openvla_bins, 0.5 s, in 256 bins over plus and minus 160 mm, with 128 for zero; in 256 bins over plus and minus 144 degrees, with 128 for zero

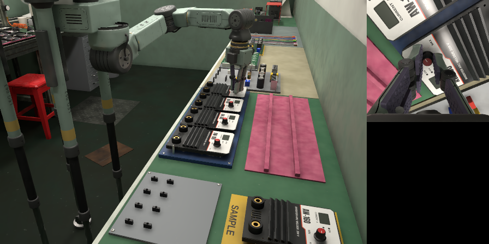R 200 -134 1155, 0 89 45, -68 -33 66, 15. Base. Camera 1264, 0 -89 -45

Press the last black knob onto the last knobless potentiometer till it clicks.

128 134 131 128 128 128 16 128 128 128
